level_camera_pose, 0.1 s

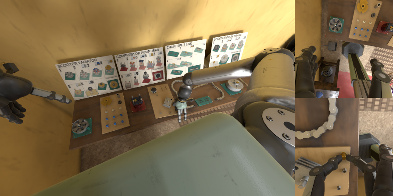R 233 707 341, 3 100 -8, 28 -9 -96, 6, tips 0 -13 145, 23 87 141, 0 12 146, -23 87 141. L -370 316 165, 0 100 0, 92 0 39, 126, tips 0 76 145, 23 -74 147, 0 -74 147, -23 -74 147. Base. Head -23 57. Camera 738, 0 84 54, 100 0 0
R558677335503600492528491404006t500500500i500500500m500500500r500500500 L407579291500600500592500539126t500500500i500500500m500500500r500500500 B500500500 E500500

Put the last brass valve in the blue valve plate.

R558675335503600492528491404000t500509496i500497502m500485493r500499500
